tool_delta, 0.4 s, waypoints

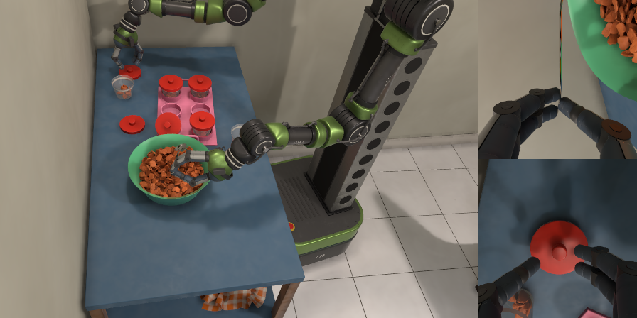R -317 1008 1344, 1 100 0, 76 0 65, 40, tips 0 -29 145, 12 28 146, -12 28 147. L -73 880 726, -98 18 -7, 20 91 -37, 0, tips 0 9 144, 12 -4 146, -12 -5 145. Base. Camera 1839, 8 75 66, 99 -11 0

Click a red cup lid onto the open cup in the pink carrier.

R501500526500500500501t500500500i500500500m500500501 L500500500500500500500t500475485i500521488m500524485
